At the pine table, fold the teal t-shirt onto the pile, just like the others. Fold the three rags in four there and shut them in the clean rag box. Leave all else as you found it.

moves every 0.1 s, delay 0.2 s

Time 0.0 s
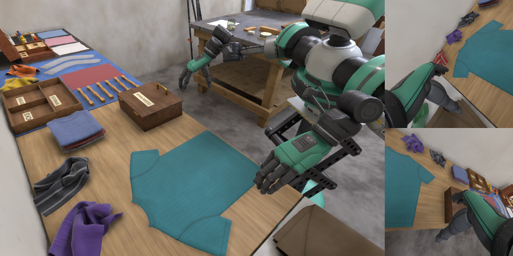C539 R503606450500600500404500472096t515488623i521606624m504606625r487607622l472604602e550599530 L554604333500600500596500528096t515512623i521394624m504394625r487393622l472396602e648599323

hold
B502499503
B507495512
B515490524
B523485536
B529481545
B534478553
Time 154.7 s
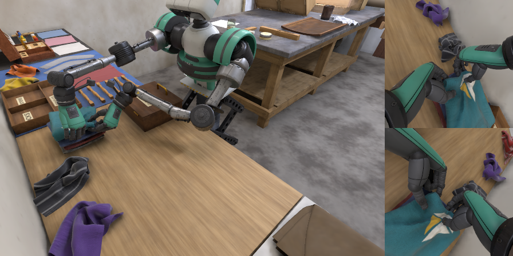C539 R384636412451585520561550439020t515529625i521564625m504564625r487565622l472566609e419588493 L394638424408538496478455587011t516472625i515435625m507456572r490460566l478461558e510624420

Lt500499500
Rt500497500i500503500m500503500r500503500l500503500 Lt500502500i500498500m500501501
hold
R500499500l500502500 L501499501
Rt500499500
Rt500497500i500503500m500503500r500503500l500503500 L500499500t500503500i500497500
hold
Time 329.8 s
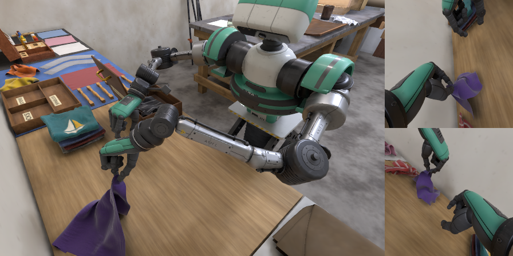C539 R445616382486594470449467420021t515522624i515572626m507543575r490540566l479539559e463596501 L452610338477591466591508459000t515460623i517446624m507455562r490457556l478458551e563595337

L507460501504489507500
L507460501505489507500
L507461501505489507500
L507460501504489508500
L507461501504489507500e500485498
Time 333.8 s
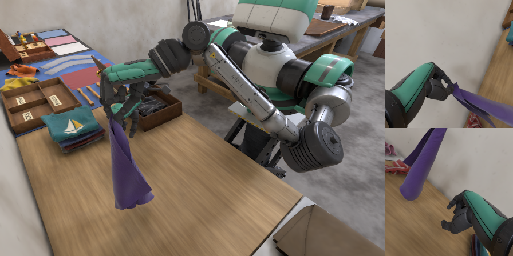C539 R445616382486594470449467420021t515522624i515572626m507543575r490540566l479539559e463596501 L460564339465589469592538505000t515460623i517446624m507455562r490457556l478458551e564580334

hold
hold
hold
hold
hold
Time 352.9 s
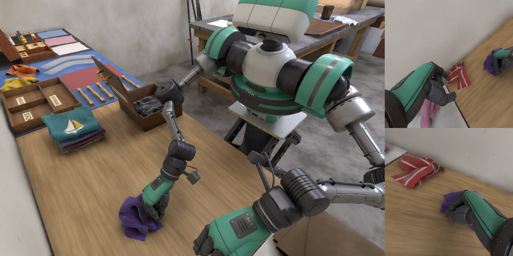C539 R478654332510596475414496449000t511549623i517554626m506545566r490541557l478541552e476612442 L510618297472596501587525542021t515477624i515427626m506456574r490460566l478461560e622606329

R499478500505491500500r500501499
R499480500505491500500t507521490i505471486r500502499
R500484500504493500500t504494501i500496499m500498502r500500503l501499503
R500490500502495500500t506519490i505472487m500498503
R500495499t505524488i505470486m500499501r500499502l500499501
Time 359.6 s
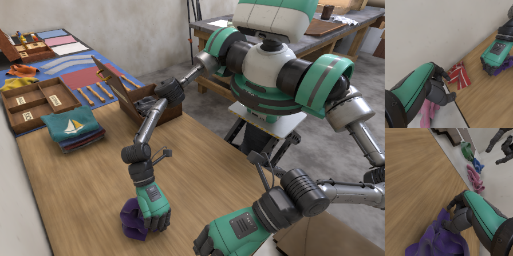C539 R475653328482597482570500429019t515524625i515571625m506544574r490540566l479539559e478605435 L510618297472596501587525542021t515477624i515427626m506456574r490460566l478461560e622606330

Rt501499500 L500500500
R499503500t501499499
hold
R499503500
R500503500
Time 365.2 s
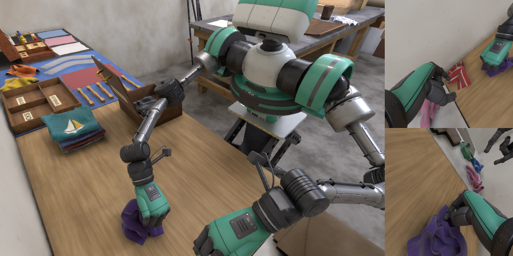C539 R474651328482597482570500429000t509558615i520534615m506546562r489543555l478542551e477604434 L510618297472596501587525542021t515477624i515427626m506456574r490460566l478461560e622606330

Ri497513507r500498509l501498508
Rt506491505m500500504
R500500500t505492504
R500499500500501500500t506492504i499509503
R500499499501502500500
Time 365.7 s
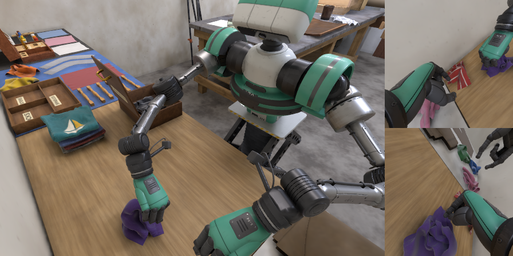C539 R474645328482597482570500429000t508551621i518542623m506543574r490540566l479539560e476602435 L510618297472596501587525542021t515477624i515427626m506456574r490460566l478461560e622606330

R500500497501503499500t506488503i499513503
R500500496501504499500t506489503i499513504
R500499496502505499500t506486503i499516504
R501499496502505499500t505490502i500512503
R501499496502505499500t505489501i500512502
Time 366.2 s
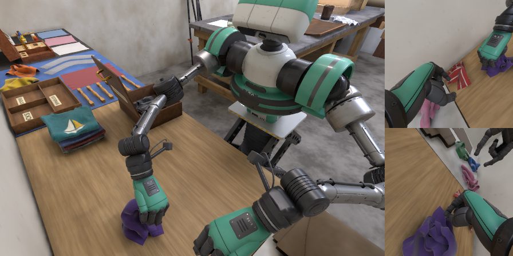C539 R474645327482597485566501425000t508546621i518546623m506543574r490540566l479539560e477602434 L510618297472596501587525542021t515477624i515427626m506456574r490460566l478461560e622606330

R500499496502505499500t501497500i499503500
R500499495502505499500t501494501i498505500
R500500495502505499500t501498501i499502500
R499500496502505499500t501493501i499506500
R500499496501505499500t501499500i500502500
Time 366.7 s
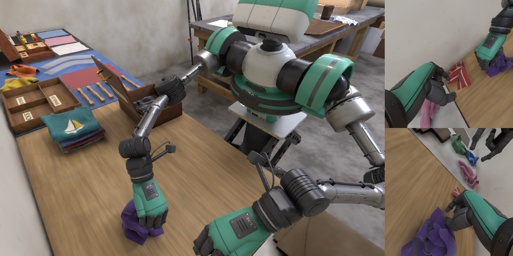C539 R475645325483598491559503420005t513532624i517561626m506543574r490540566l479539560e479600430 L510618297472596501587525542021t515477624i515427626m506456574r490460566l478461560e622606330

R500499496501506499500t501495500i499505500
R500499496502506499500t501500500i499501500
R500499496502504500500t501495500i499505499
R500500497501503500500t500493500i499506499
R500500499
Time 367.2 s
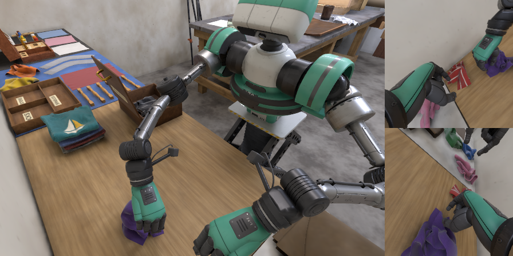C539 R475645323484599496551504414012t515528624i516566626m506543574r490540566l479539560e481598428 L510618297472596501587525542021t515477624i515427626m506456574r490460566l478461560e622606330

Ri500503500
R500499500500500500500t500499500
R500500500
hold
R501502500
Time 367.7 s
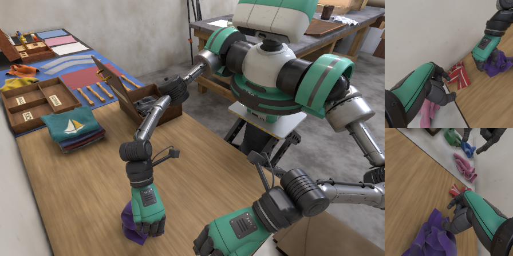C539 R475645322484599497549505413021t515521624i515572625m506543574r490540566l479539560e482597426 L510618297472596501587525542021t515477624i515427626m506456574r490460566l478461560e622606330

R500504500
R500508501
R500511501
R500513501
R500513500
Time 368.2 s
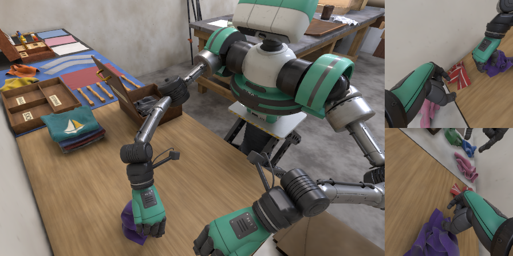C539 R475646322484599497549505413021t515521624i515572625m506543574r490540566l479539560e482598426 L510618297472596501587525542021t515477624i515427626m506456574r490460566l478461560e622606330

R499511500
R499508500
R500504500
hold
R500500501
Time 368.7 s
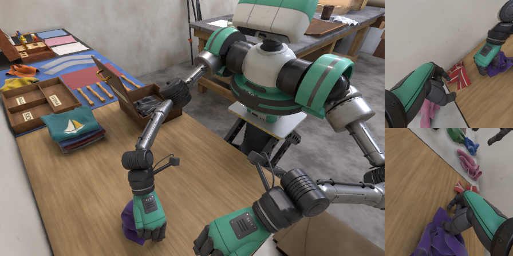C539 R475653322484599497549505413021t515521624i515572625m506543574r490540566l479539560e484600426 L510618297472596501587525542021t515477624i515427626m506456574r490460566l478461560e622606330

hold
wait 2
R500501500
R499502500
R500503500
R500503500
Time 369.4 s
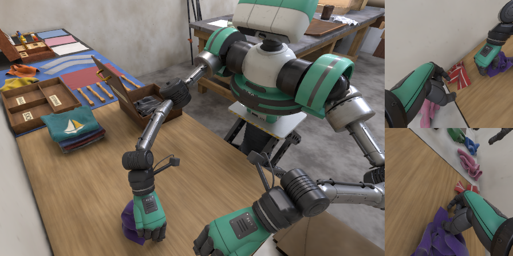C539 R474653322484599497549505413021t515521624i515572625m506543574r490540566l479539560e484601426 L510618297472596501587525542021t515477624i515427626m506456574r490460566l478461560e622606330

R500504500
hold
Rt501500500
hold
Ri499501501
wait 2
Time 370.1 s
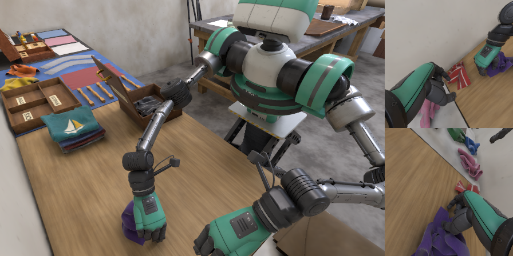C539 R475654322484599497549505413021t514521624i515571625m506543574r490540566l479539560e484601426 L511618297472596501587525542021t515477624i515427626m506456574r490460566l478461560e622606330

hold
Rt501502500i500498500
Rt501503500i500496500
Rt501510499i501489498m500500498r500500498l500500498
Rt502519496i503481495m500500497r500500497l500500497
Rt502518496i503483495m500500497r500500497l501500497
Rt502519494i502485494m500500497r500500497l501501497
Rt501508498i500494498m500500497r500500497
R500502500t501503500i500498500m500500497r500500497l500500498
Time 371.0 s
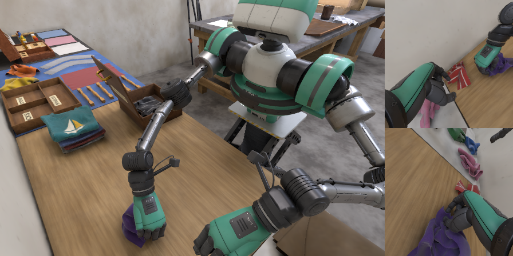C539 R474654323484599497549505413002t515532622i517556622m507543572r490540564l479539557e484601426 L511618297472596501587525542021t515477624i515427626m506456574r490460566l478461560e622606330

R500503500t501500501i500500501m500500497r500500497l500500498
Rt500499501i499501501m500500497l500500498
Rt500498501i499501501m500500497r500501498l500501498
Rt500497501i499502501m500501499r500502499l500501499
R499504500i500501501r500502500l500501501
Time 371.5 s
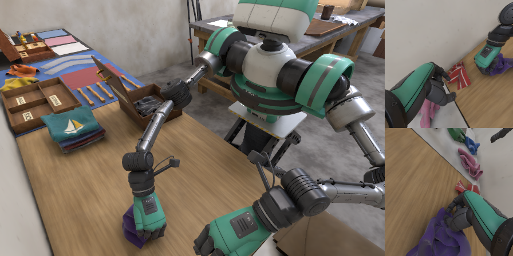C539 R474654322484599497549505413000t515536622i516556623m507544567r490540559l479540553e484601426 L511618297472596501587525542021t515477624i515427626m506456574r490460566l478461560e622606330

Rt500496502i499502501m500500502r500500501l500500502
Rt500496502i499505501m499499509r500499508l500498507
Rt500499501i500501500m499499508r500499507
R499504501t501504499i501494498m500500502r500500502l501500502
Rt502512496i503485495m500500497r500500497l501501497
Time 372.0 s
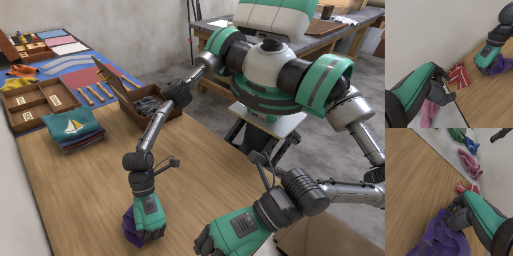C539 R475654322484599496549505413000t515536623i516559624m506543571r490540563l478539557e485601425 L511618297472596501587525542021t515477624i515427626m506456574r490460566l478461560e622606330

Rt503522491i504477490l501500497
Rt503522491i504479490m500500497r500500497l500500498
Rt503525489i504476488m500500497r500500497l500500498
Rt504533483i506469481m500500497l500501498
R500503499t505535481i507467479m500500497r500501497l501501498
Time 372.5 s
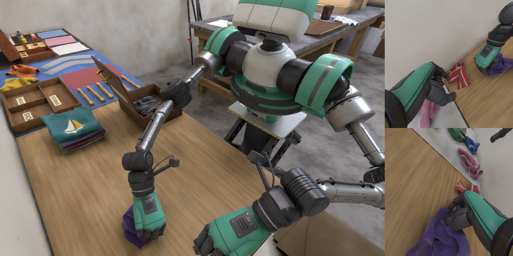C539 R474654323484599497549505413000t516538622i517554623m506543570r490540561l479539556e484601426 L510618297472596501587525542021t515477624i515427626m506456574r490460566l478461560e622606330

Rt506538478i508465476m500500497l500501498
R500504500i508464475m500500497r499501498l500501498
Rt506538477m500501498r499501498l500501498
Rt506538477i508463475
Rm500501499r500501499
Rm500501499
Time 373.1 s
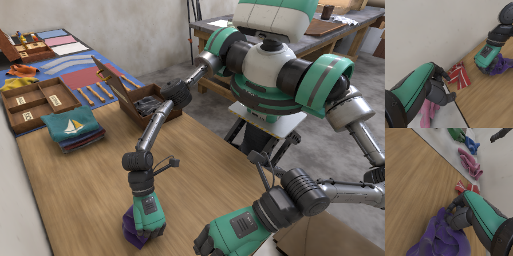C539 R474654322484599497549505413000t515539622i517554624m506544564r490542557l478542552e484601426 L511618297472596501587525542021t515477624i515427626m506456574r490460566l478461560e622606330

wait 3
R500497500500500499500
R500490501
R500481502498500498500t506539477
R500474505497500498500t505533482i507467480m500500499r500501499l500500499
R500472507498500498500t503526488i505473486m500501498r500501498l500501499
R500473508498500498500t502519492i503480491
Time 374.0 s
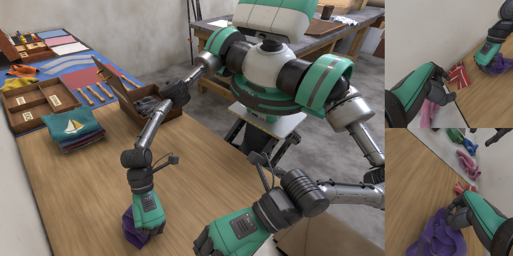C539 R474650323486599496549504413000t515540622i517554624m506545563r490542556l478542551e483600427 L510618297472596501587525542021t515477624i515427626m506456574r490460566l478461560e622606330

R499474509498501498500t502518493i503482492r500501500
R498474512498501498500t502519493i503481492m500499501
R498473515498501498500r500500501l500499500
R497472518498501498500
R497475520499501498500t503523491i504479490e485495520
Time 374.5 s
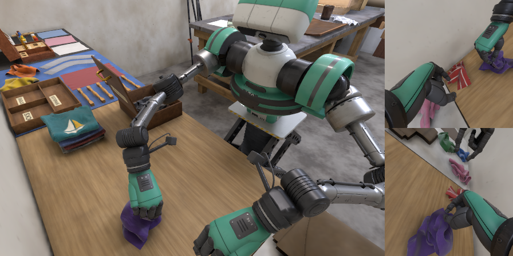C539 R474636327489599492549498413000t515538623i517553624m506546561r490544555l478543550e476599434 L510618297472596501587525542021t515477624i515427626m506456574r490460566l478461560e622606330

R496478521499501497500t503527488i505475487l501500501e486496521
R496483522499501498500t504531484i506471483e488500522
R496488523498501498500t505535481i507467480e490503523
R496494523498501498500t505534482
R496498523498501497500t504527488i505474487m500500499r499500499l500500499
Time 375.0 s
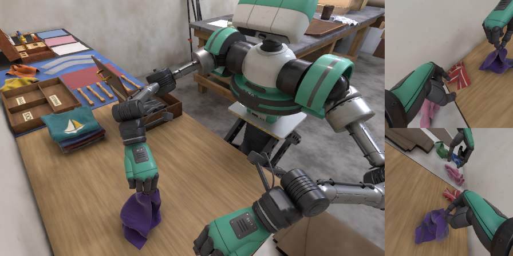C539 R471623337492599488547493412000t515538624i517553625m506545562r490543556l478542551e468598445 L510618297472596501587525542021t515477624i515427626m506456574r490460566l478461560e622606329

R496501525498502497500t503520492i504480491
R495501526498502497500t503521492
R495501527498502497500m500500501
R495502528497502497500l500500501
R495503529497502497500
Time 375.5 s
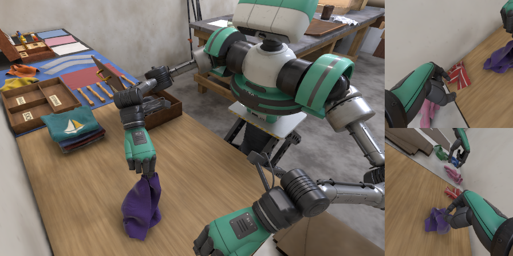C539 R469622350496599484544487411000t515538624i516553625m506545561r490543555l478542550e463602459 L510618297472596501587525542021t515477624i515427626m506456574r490460566l478461560e622606330

R495504529498502497500
R495504524499502497500
R497504518499501498500
R499502510
hold
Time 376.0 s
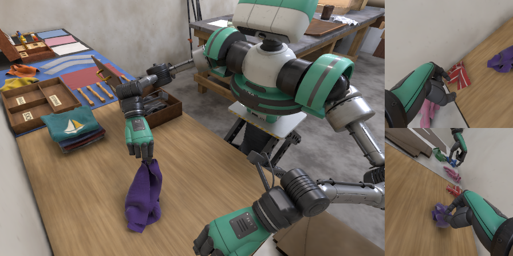C539 R465624364501598480539481410000t515538624i516553625m506545562r489543555l477542551e462605475 L510618297472596501587525542021t515477624i515427626m506456574r490460566l478461560e622606330

hold
hold
hold
L495502503
L489505507501499499500i500501500
L482509511502498498500t501496500i500505499m500500499l500500499
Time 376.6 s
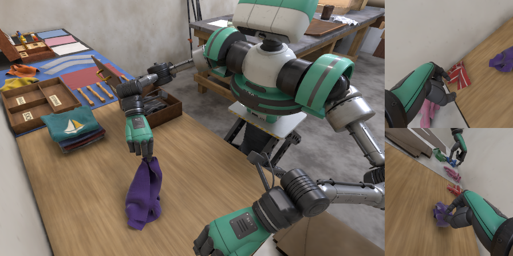C539 R465624367501598479539480410000t515538624i516553625m506545562r489543555l477542551e462606478 L510618297472596501587525542021t515477624i515427626m506456574r490460566l478461560e622606330

L477512513502498498500t501499501i500501500m500501500l501500500
L475514514502498499500t500496499i500504499
L475513515502498499500t500501500i500499500m500500501
L475513515502498498500t500501500
L475513515502498498500
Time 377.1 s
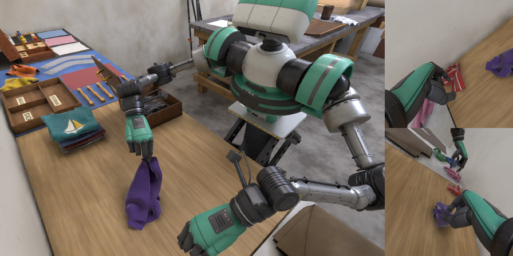C539 R465624367501598479539480410000t515538624i516553625m506545562r489543555l477542551e462606478 L501623302474596504586522545017t515475624i515430626m506457574r490460566l479461560e612610330

L475513515502498498500t500496499i500504499m500500499l500500499
L475513514502498499500t500498500i499500500m500499500l499500500
L475513514502498499500t500496500i500502500m500500499
R500500500 L476512514501498499500t501489498i501509498m500500497r500500498l500500498
L480510512501498499500t500501500i500499500m500500501r499500500l501500500
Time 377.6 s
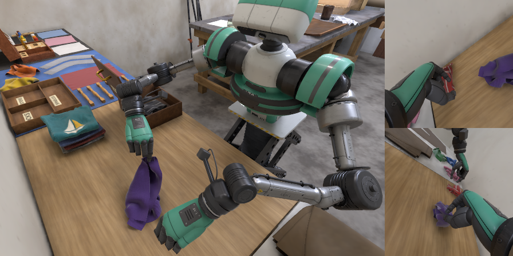C539 R465624367501598479539480410000t515538624i516553625m506545562r489543555l477542551e462606478 L487631310477597507585517549014t515473624i515431625m506456574r490460566l479461559e599615331

L486508509501499499500t500495499i500505499m499500500r500500499l501500499
L493503505t499506501i499496501m500500502r500500501l500500501
Lr500500501
hold
hold
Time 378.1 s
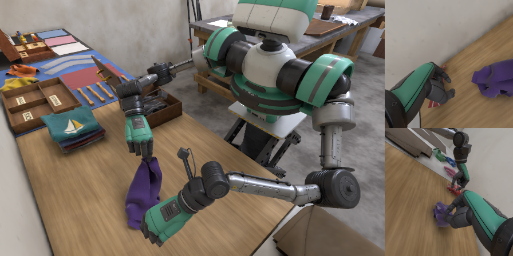C539 R465624367501598479539480410000t515538624i516553625m506545562r489543555l477542551e462606478 L478636315479597509585514551008t515469623i516434625m506457573r490460565l479461559e590617334

R500496499 L504497499498501499500t500502500i500498500
R499492497499500500500 L508493498496504498500
R499488494499501501500 L512489497493507497500
R500485493499501502500 L516486496492508496500
R500483493 L517485497491509496500
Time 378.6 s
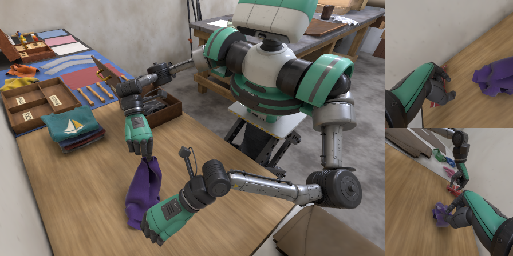C539 R465623366501598479539480410000t515538624i516553625m506545562r489543555l477542551e462605477 L479635315480598506586514549016t515474624i515430625m506457574r490460566l478461559e591616333

R499483493498500502500 L516485498490509496500t501501500
R499482493e497491494 L515486501490509496500
R500481493498501502500 L516486502491509496500i500499500
R500481493 L516486503491510496500
R501482493499501501500 L515485504491510496500t500501500
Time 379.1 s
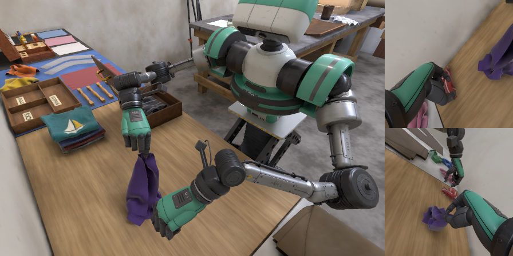C539 R464614362498597476539479410000t515538624i516553625m506545562r489543555l477542551e461602473 L488627313488599492594514532017t515475624i515430625m506457574r490460566l478461559e596611330

R501481494498501502500 L514487505491509495500
R501480495 L513487506491509495500i500499500
R501479495498500501500 L513487508490509496500
R501480495498500501500 L513487509490509497500
R502479495498501502500 L512488510491510498500
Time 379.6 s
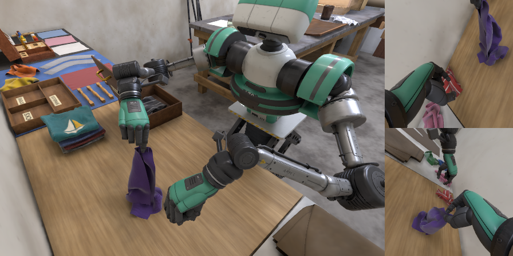C539 R465604359495596474538478410000t515538624i516553625m506545562r489543555l477542551e460598469 L496620315493597477599510513018t515476624i515428625m506457574r490460566l478461559e601607327

R503479495 L512488512492510499500
R503478496498501502500 L512488513492510500500e514491497
R502478496 L512489514492511501500
R502477496498500502500 L512488515491511502500
R503477496498501502500 L512489516491511501500
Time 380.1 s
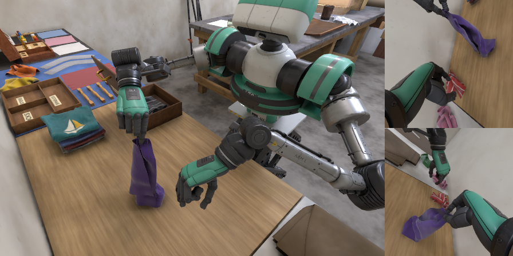C539 R466593356493595471538476411000t515538624i516553625m506545562r489543555l477542551e460593465 L502613320491592462600507494019t515476624i515428625m506457574r490460566l478461559e607603326

R503477496498501502500 L512489517492510501500
R502476496498501501500 L511490518492510501500
R502476496498501501500 L511490519492511501500
R503475497498501502500 L511490520492511501500
R503475497498500502500e500485494 L510490522492511502500
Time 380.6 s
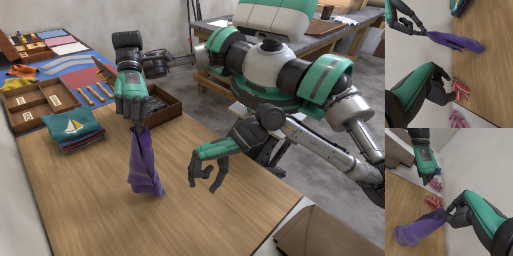C539 R467581354490594468537474411000t515538624i516553625m506545562r489543555l477542551e460588461 L507607328480585451596507473019t515476624i515428625m506457574r490460566l478461559e614599326

R503474496498500501500e501484494 L510490523492511502500
R503474496498501501500 L510491524492510501500
R503474497497501502500 L509491524492510501500
R502479498 L507493521493509501500
R501484498 L504494515495506501500
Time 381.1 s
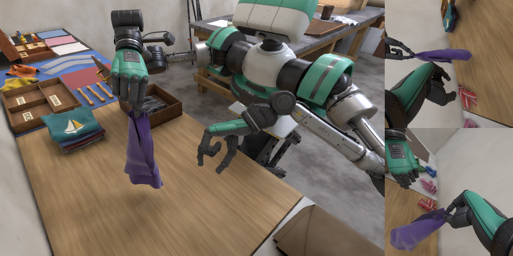C539 R468568352487593465537472411000t515538624i516553625m506545562r489543555l477542551e460580457 L512601340468576443589503454019t515476624i515428625m506457574r490460566l478461559e619597326

R501492499 L502497508498503500500
hold
R500500500 L500500500500500500500
L500499500
hold
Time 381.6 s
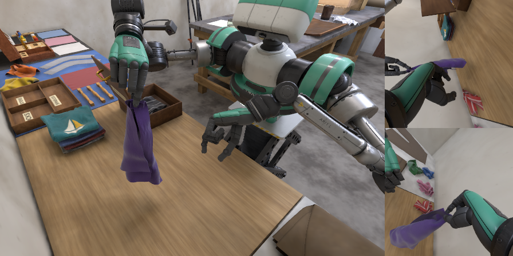C539 R469561351486592463537471412000t515538624i516553625m506545562r489543555l477542551e461577454 L514599347462571441584500445019t515476624i515428625m506457574r490460566l478461559e620596326

hold
hold
hold
hold
hold
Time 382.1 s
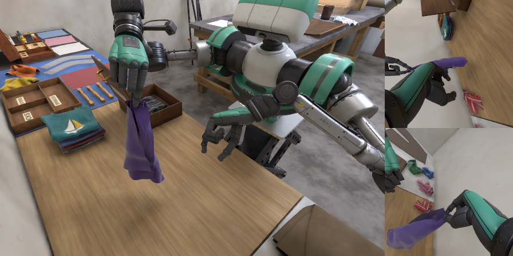C539 R469561351486592463537471412000t515538624i516553625m506545562r489543555l477542551e461577454 L514599347462571441584500446019t515476624i515428625m506457574r490460566l478461559e620596326

hold
hold
hold
hold
hold
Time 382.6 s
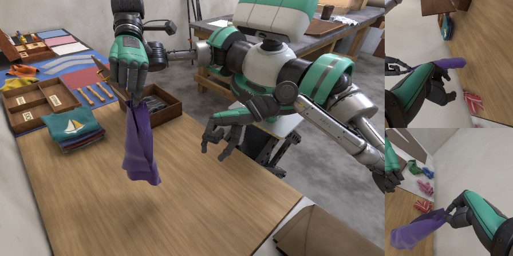C539 R469561351486592463537471412000t515538624i516553625m506545562r489543555l477542551e461577454 L513599347462571441584500446019t515476624i515428625m506457574r490460566l478461559e620596326

hold
hold
hold
hold
hold
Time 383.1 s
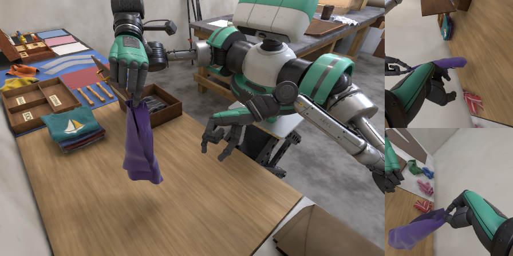C539 R469561351486592463537471412000t515538624i516553625m506545562r489543555l477542551e461577454 L513599347462571441584500446019t515476624i515428625m506457574r490460566l478461559e620596326

hold
hold
hold
hold
hold
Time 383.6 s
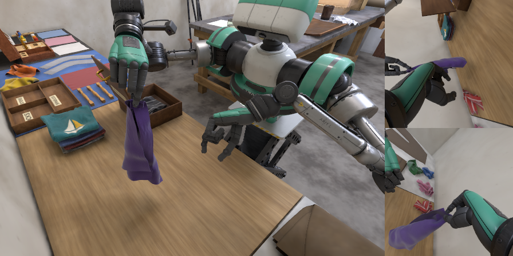C539 R469561351486592463537471412000t515538624i516553625m506545562r489543555l477542551e461577454 L513599347462571441584500446019t515476624i515428625m506457574r490460566l478461559e620596326

hold
hold
hold
hold
hold
